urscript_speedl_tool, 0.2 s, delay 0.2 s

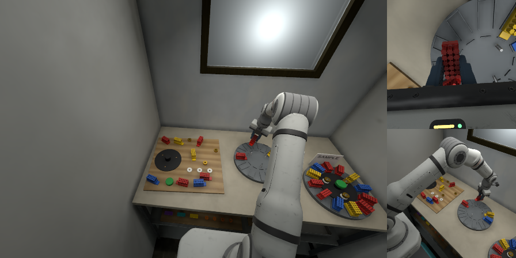R 386 685 663, -6 99 8, 78 10 -62, 25. Base. Camera 807, 0 67 74, 100 0 0

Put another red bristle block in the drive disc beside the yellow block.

speedl(in_tool([0.099, 0.104, 0.027, 0.04, -0.01, -0.07]), a=5)
rq_move(216)
set_base([0.000, 0.000, 0.00])
